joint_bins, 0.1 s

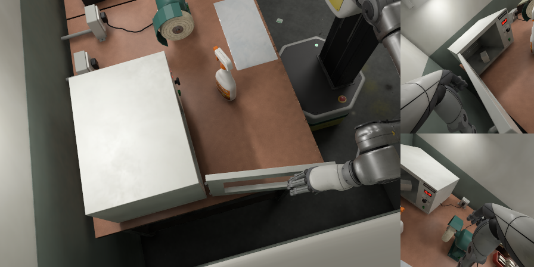R joints 106 59 -63 100 -96 94 -116, 573 -96 1190, 0 0 -100, 100 0 0, 104, tips 9 -10 133, 25 112 135, 7 113 135, -11 113 131. L joints -2 80 36 92 89 -86 -14, 477 708 1042, 3 2 -100, -98 20 -3, 104, tips 9 10 133, 25 -112 135, 7 -112 136, -11 -113 131. Torso joints 636. Camera 747 839 2015, 1 -36 -93, -96 25 -11

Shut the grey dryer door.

128 128 128 128 128 128 128 255 128 128 128 128 128 128 128 128 128 128 128 128 126 126 130 132 127 128 131 255 128 128 128 128 128 128 128 128 128 128 128 128 128
